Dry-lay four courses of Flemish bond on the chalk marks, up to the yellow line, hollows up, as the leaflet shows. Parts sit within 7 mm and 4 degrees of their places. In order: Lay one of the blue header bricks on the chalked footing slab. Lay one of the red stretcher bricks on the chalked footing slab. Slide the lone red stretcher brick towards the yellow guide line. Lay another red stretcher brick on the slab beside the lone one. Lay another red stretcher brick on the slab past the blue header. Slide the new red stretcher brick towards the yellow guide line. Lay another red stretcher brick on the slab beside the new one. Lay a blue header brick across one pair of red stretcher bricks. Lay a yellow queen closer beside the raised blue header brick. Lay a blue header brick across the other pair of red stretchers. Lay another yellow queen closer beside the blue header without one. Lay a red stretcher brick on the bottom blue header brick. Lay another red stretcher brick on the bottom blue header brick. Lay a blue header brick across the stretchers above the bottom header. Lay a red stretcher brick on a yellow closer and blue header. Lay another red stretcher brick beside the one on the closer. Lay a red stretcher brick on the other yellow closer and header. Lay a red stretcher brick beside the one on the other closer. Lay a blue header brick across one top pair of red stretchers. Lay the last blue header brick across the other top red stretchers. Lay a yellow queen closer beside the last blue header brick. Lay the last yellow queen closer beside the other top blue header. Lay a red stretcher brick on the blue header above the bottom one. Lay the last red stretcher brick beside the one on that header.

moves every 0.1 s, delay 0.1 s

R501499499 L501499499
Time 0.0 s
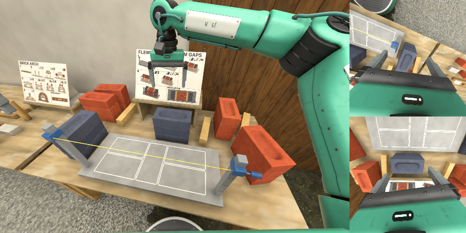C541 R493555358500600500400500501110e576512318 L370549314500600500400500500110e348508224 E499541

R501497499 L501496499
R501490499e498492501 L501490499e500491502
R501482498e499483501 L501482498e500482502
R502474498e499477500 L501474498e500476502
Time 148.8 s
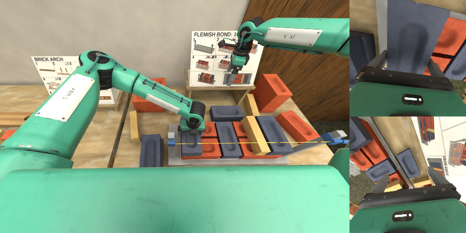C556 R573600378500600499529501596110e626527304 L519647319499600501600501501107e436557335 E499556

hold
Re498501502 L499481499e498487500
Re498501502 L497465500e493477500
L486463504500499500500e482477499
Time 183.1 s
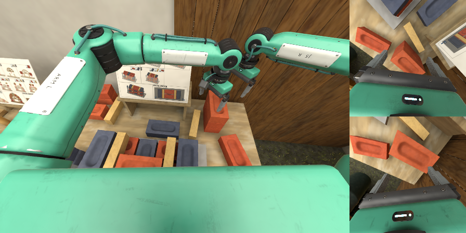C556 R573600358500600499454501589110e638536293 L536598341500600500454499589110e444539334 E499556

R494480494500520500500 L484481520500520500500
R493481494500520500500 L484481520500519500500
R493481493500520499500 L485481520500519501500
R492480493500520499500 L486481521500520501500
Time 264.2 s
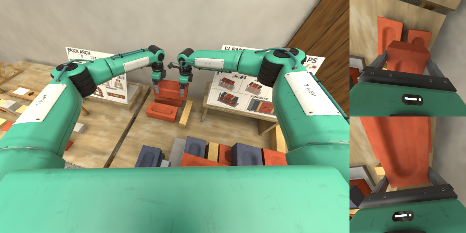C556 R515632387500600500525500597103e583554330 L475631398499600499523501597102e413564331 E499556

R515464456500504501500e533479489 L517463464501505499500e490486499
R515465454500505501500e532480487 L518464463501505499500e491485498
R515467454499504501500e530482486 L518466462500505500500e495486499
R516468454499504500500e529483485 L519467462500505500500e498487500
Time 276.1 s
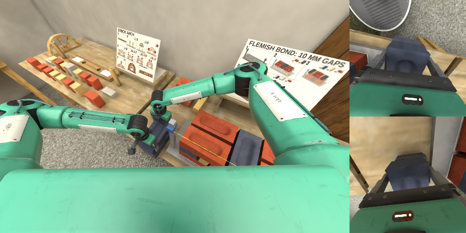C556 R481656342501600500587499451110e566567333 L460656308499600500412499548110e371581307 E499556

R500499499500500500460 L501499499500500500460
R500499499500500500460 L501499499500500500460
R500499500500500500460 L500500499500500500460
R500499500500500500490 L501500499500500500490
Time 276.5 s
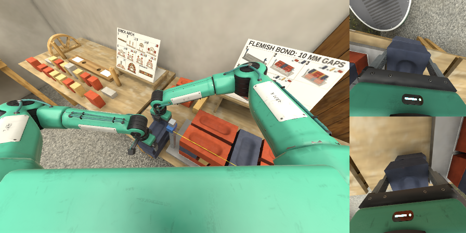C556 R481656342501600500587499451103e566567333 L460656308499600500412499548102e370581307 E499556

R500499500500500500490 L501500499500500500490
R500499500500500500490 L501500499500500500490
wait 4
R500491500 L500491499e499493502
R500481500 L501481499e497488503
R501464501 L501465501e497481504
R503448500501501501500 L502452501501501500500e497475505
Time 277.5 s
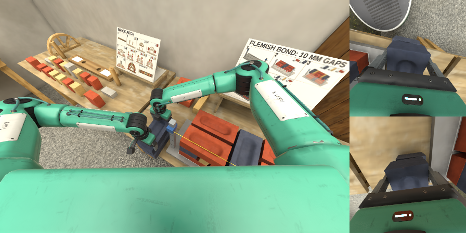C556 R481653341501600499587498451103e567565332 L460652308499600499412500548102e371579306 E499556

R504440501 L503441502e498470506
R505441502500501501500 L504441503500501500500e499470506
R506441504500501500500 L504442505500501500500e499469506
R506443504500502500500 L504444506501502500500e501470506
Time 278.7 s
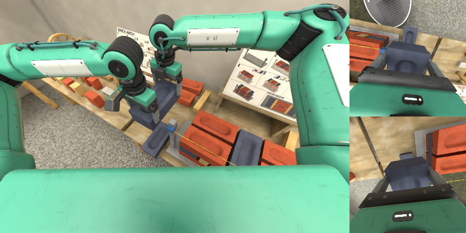C556 R493588346501600500584499446103e583530328 L471587313499600499415500553102e379543317 E499556

R550477488e546493483 L551477489
R552486486e548499481 L553486487501499500500
R552494486500499500500e549504479 L554494486
R551499486e548507477 L553499486501498499500
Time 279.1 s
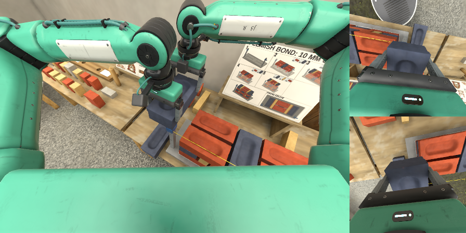C556 R513581341501600500585499447103e600526321 L490580308499600499415499552102e399534326 E499556

R550506486e545511476 L551506487
R547512488e542513475 L548512488500499499500
R538519492e534516479 L539519492
R528523496e524517485 L528523496500500499500
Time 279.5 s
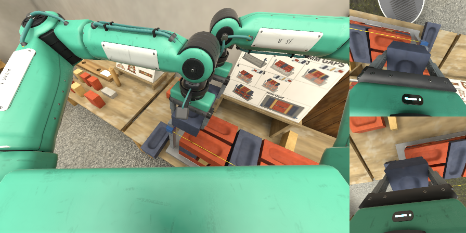C556 R533586336500600500585500447103e619530310 L511584303499600499414500552102e422533332 E499556

R516520499e515513491 L516520500
R509514500500500500500e509509494 L508514500
R504507500500500500500e505506497 L505508500501500499500
R503503499e501504499 L503504499
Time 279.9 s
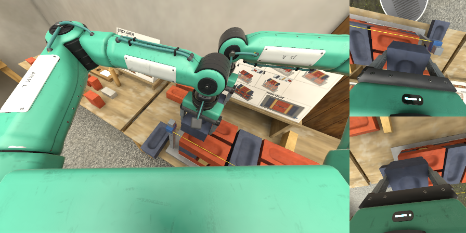C556 R540595335500600499584499446103e627535305 L518593303499600499415500552102e431538333 E499556

R501499499e500502500 L502500499
R500497499e500501500
Re498499501
hold
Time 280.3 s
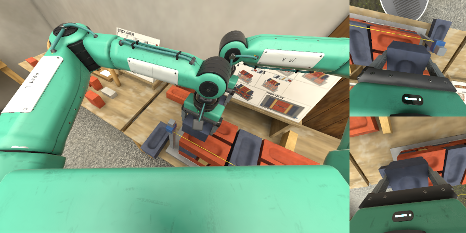C556 R541596336500600499585499447103e627537305 L519595303499600499415500552102e432539334 E499556

R498497498 L499498498
R498505498 L499505497
R498515497 L498515497
R499527498 L498527498
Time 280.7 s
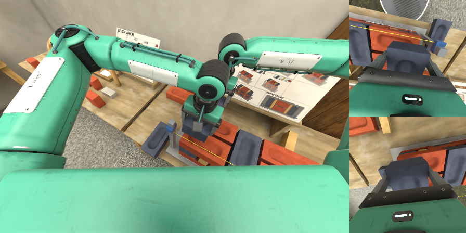C556 R541599336501600500585499447103e627537305 L519598303499600500415500552102e432540334 E499556

R499533498 L498534498501501500500
R496529494 L496530494
R494520490500500500500 L495520489500500500500
R494511491e496505504 L495512490
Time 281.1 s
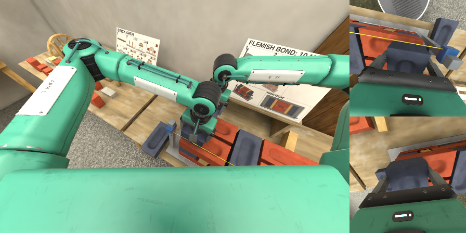C556 R539614334500600500584500446103e627545306 L517613302499600500415499552102e432549334 E499556

R496510494501500500510e496503503 L497512494500500500510
R498505497501500500503 L498507497500500500503
hold
hold
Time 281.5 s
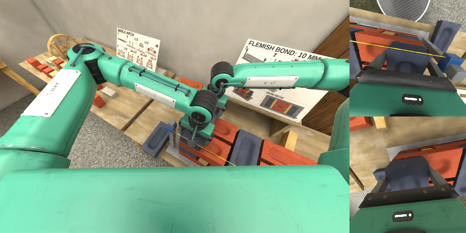C556 R539617333500600501585500447106e627546308 L517616301499600500415499552105e433551335 E499556

hold
R499500499
hold
hold
hold
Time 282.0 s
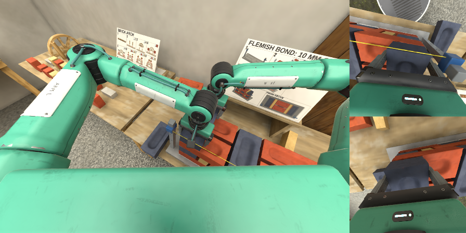C556 R539617333500600500585500447106e627546307 L517616301499600500415499552105e433552335 E499556

hold
hold
R497498499 L498499499
hold
L498499499
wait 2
R499482499 L499482499
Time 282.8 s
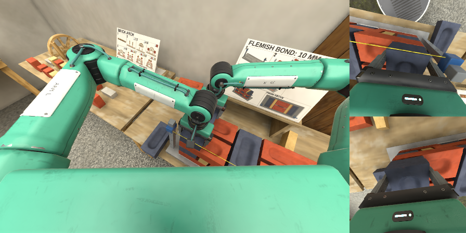C556 R538617333500600500585500447106e626546308 L517616301499600500415499552105e432552335 E499556

R498466499 L498466499e497478499
R495455495500501500500 L494456496500501500500e493470498
R491454492500502500504 L489455494500502500505e489473497
R483461492500503499500 L480461494500503500500
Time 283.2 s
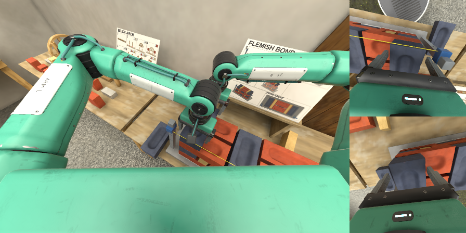C556 R537603332500600500584500446108e626539307 L515603300499600500415499553105e430541334 E499556

R477469493499503499500 L473470496500504500500
R478479495499503500500 L473480498500503500500
R483487497500503500500 L480487499500502500500
R490493498500502500500 L488492498500502501500
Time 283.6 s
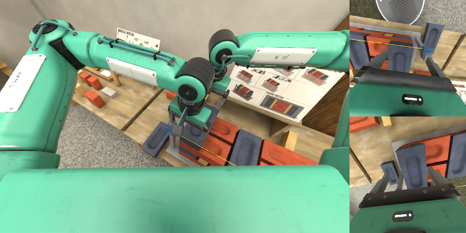C556 R530593330501600500582500443110e621534311 L507592299500600500418500557110e422537333 E499556

R494495498 L493495498
R497497498 L496497498
hold
hold
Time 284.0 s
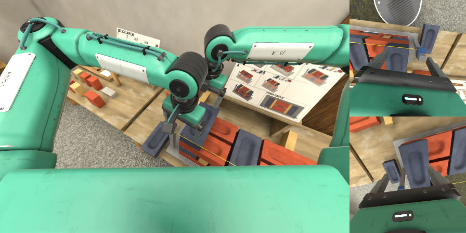C556 R527590330501600500581499441110e618532313 L503590299499600500419499558110e418536333 E499556

L499500499
hold
hold
B502498504
B510491518
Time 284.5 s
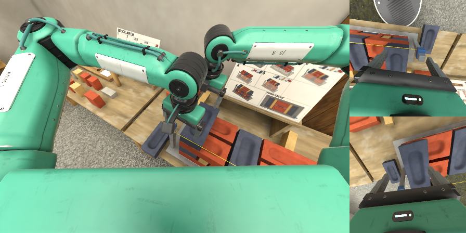C556 R527590330501600500581500441110e618532313 L503590299499600500419499558110e418536333 E499556

B521482536
B530475551
B536471560
B538470563
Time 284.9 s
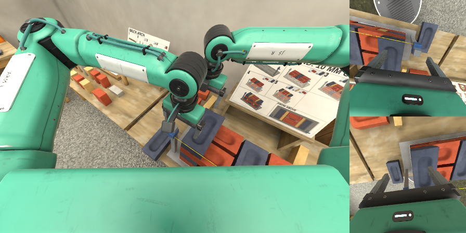C556 R527591331500600500581499441110e618533313 L503590300499600500419499558110e418536333 E499556

B535472559
B527478548
B517486531
hold
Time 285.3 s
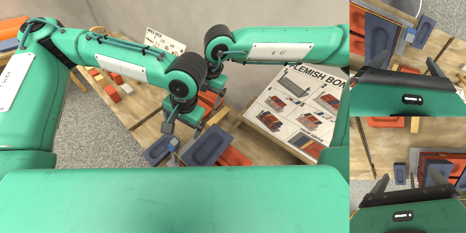C556 R527591329500600500581499441110e617532311 L503590298499600500419499558110e417536331 E499556

hold
hold
hold
R500501502
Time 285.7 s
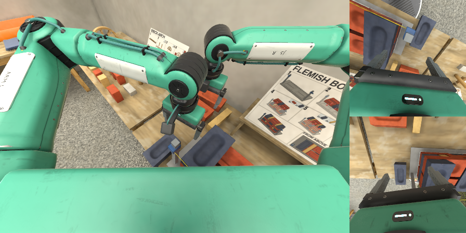C556 R527590330501600500581500441110e618532313 L503590299499600501419499558110e418536333 E499556

hold
hold
hold
hold
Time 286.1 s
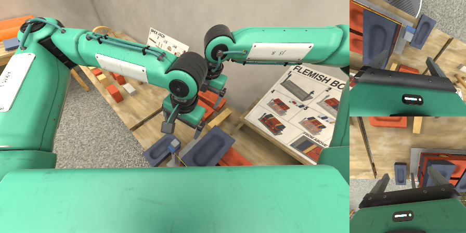C556 R527591330500600500581499441110e618532312 L503590299499600500419499558110e418536332 E499556

hold
R493500502500501500500 L492500503500501500500
R485502505500502500500 L482502507500502500500
R473504509500504500500 L468505512500504500500
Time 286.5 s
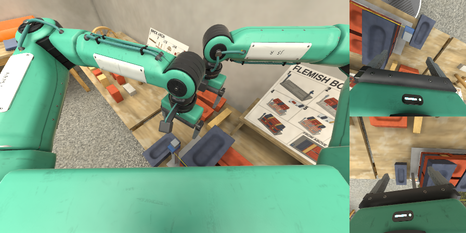C556 R524591331500600500580500440110e615532315 L500590301499600500420499559110e413537332 E499556

R464507511500505500500 L459508516500505500500
R460514511500506500500 L454515517500506500500
R461523508500506500500 L455523514500506500500
R467534502501505500500 L461533507500505500500
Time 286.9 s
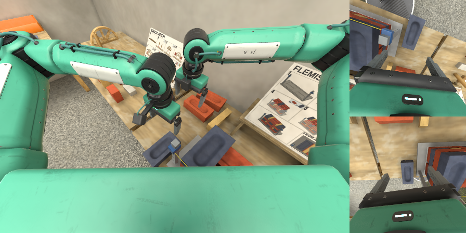C556 R510597336501600499575499434110e601535323 L483597308499600500425500566110e393544326 E499556

R473542496501504500500 L468541499500504500500
R480547491500504501500e479523511 L476546493501504500500
R484549488500503501500 L481549491501503500500
R487550485501503501500 L484550488500502501500e485529489
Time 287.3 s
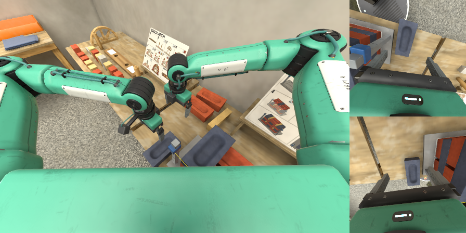C556 R501614334501600499571499430110e593541328 L472613307500600500428499570110e383553321 E499556

R488550484 L486550486500502501500e488527490
R490551482500502500500 L489550484500503500500
R493548481500502500500 L490548483
R495544480500502500500 L493544482500502500500
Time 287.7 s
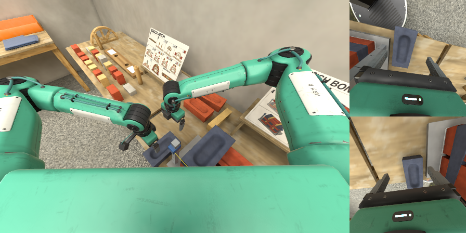C556 R496638327501600500569499427110e584557331 L466637301499600500431499572110e377569315 E499556

R497537482500502501500 L495537483
R498528486 L497527487501501500500
R500519489500501500500 L498519490501501500500
R500512492 L499512493500501500500
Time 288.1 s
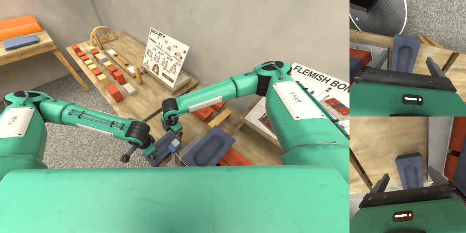C556 R495651321500600500567499426110e582566331 L464650296499600501432499573110e376578312 E499556

R501507494e498503500 L500507496
R501503497e499501500 L500503498
Re500500500
hold
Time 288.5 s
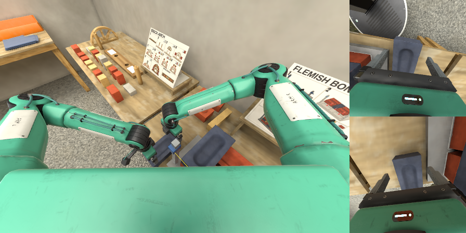C556 R495653320500600500567499426110e581567331 L463652295499600500432499574110e376579312 E499556

L501499499
hold
hold
L501499499
R502500499 L502500499
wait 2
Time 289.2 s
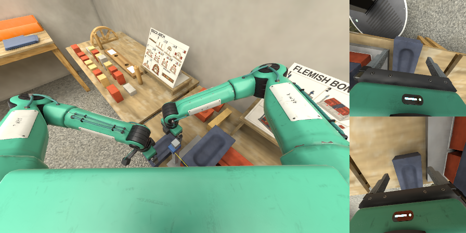C556 R495653320500600500567499426110e581567331 L464653295499600500432499574110e376579312 E499556

L501499499
hold
R500503500 L501503499
R500510500 L500510499e501502500
R501520500 L500521499
R501530500 L500530500
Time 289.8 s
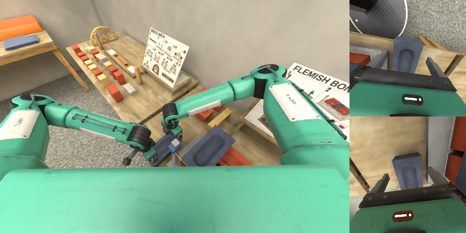C556 R495655320501600499567499426110e581568331 L464655295499600500432499574110e377580312 E499556

R500534499e495520497 L500533499
R500530499501500501500e494517497 L500529500
R500522499 L501522499500500499500
R501515500 L501515499
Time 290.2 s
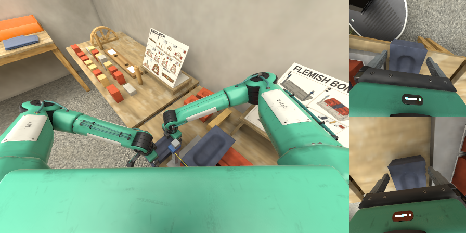C556 R495668320500600500567499426110e579575330 L464667295499600500432499574110e378587310 E499556

R501508499 L500509499
hold
R500500499
hold
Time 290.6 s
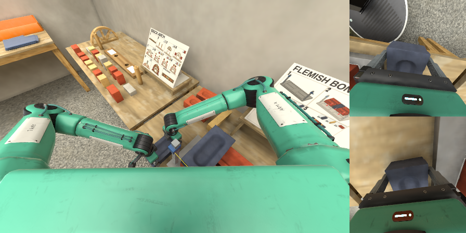C556 R495672320500600500567500426110e579578329 L464672295499600500432500574110e378589309 E499556

R500499499500500500460 L501499499500500500460
R501499499500500500460 L501499499500500500460
R501499500500500500460 L501499499500500500460
R501499500500500500490 L501499500500500500490
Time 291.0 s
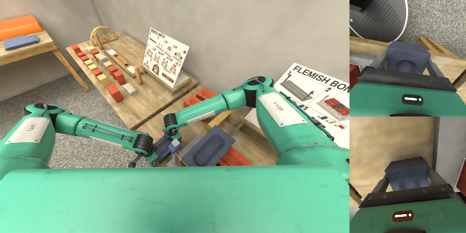C556 R495672320500600500567500426103e579578329 L464672295499600500432500574102e378589309 E499556

R501499500500500500490 L501499500500500500490
R501499500500500500490 L501499500500500500490
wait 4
R501491500 L501491500
R501482501 L501482500
R499466505501497500500 L502467502500497500500
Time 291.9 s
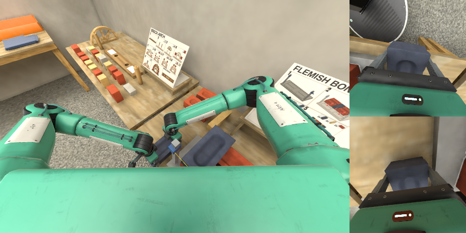C556 R495670320500600499567499426103e579577329 L464669295499600499433500574102e378588309 E499556

R498451508501495500500e503469506 L503452504500495500500e498475508
R498444513501493500500e503463506 L505445507501493500500e499472510
R498446515501492500500e504465504 L506446508500492500500e501472510
R497448517500491500500e503468502 L506448510500491500500e502473509
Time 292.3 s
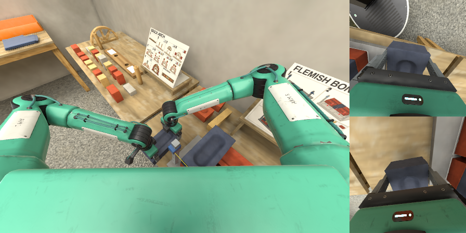C556 R494653325500600500572499431103e581567331 L465652297500600500427500568102e377580312 E499556

R496447519501490500500e502468502 L507447511500490500500e503472509
R496446519501489501500e502468501 L508447511501489501500e504474510
R497447517501489501500e502470500 L509447510501489500500e507471510
R497446517501489500500e501471499 L510446510501489500500e508469510
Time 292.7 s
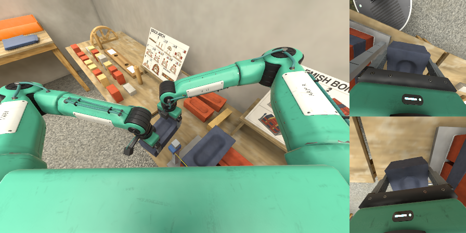C556 R493632333500600500582500442103e582554331 L468632301499600500418500557102e378570315 E499556

R497446516500488500500e500473499 L511446509501488500500e508470510
R497447515500488500500e499474498 L512447509501488500500e510470509
R497447514500488500500e498476498 L513446508501488500500e512468510
R498446512501487500500e499476497 L515446507501487500500e514467509
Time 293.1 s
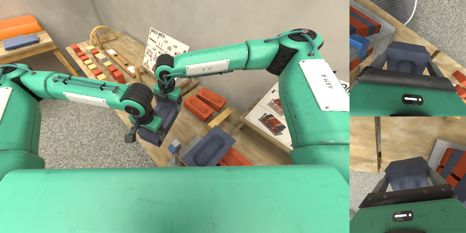C556 R491611340500600499590499457103e582542331 L472611305500600499409500542102e382558320 E499556

R500447509501486500500e500477496 L518446505501486500500e518467510
R503448505501485500500e502478495 L522448502501485500500e523467511
R506451501500485500500e505480495 L527451498501485500500e528467511
R511459495500485500500e509483494 L531458493501485500500e533470512
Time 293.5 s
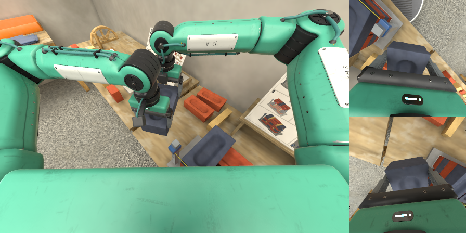C556 R491591344500600500597500476103e582532329 L480590306500600500403500523102e390544324 E499556

R513466490500486500500e512487494 L533465489500486500500e536471510
R513476488500489500500e511492495 L529474488500489500500
R511482489501491500500e509495496 L523480490501491500500
R506488492501494500500e505498498 L514487493501494500500
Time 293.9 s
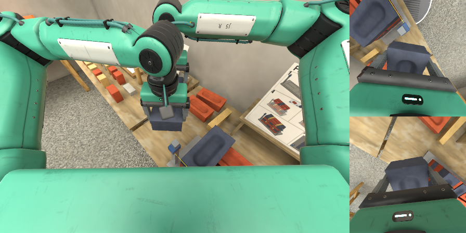C556 R495579341500600499600500494103e586527327 L492578302499600499400500505102e403532328 E499556

R503491495e502499499 L508490496
R501494497500498499500e502498499 L504493498501498500500
Re499499500
hold
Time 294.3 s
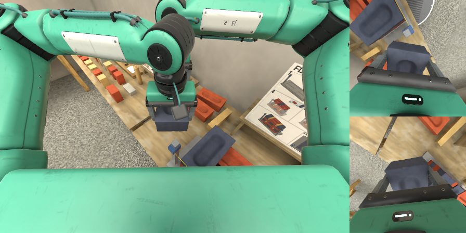C556 R497577340500600500600500499103e588526326 L495576300500600500400500500102e409529329 E499556

hold
B499499498
B497496491
B493492481
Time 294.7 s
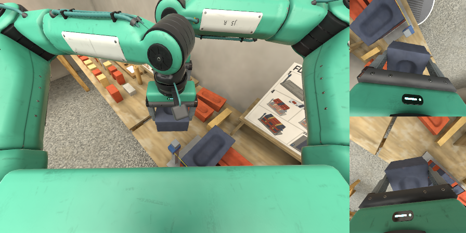C556 R497577340500600499600500499103e589526325 L495576300500600500400500500102e409529328 E499556

B488488471
B483484461
B480480452
B477477444
